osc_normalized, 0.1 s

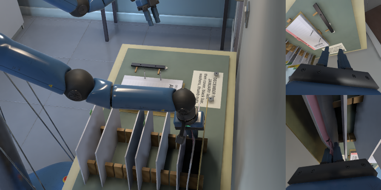R 740 -185 202, 18 25 -95, -97 18 -14, 8. L 596 482 244, 30 -36 -89, 76 65 0, 30. Base. Camera 651 -1073 1214, -6 73 -68, 100 3 -6

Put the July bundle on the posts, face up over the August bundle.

[0.008, 0.048, 0.109, 0.057, -0.011, -0.001, 1.00, 0.000, 0.000, 0.000, 0.000, 0.000, 0.000, 0.36, 0.000, 0.000, 0.000]
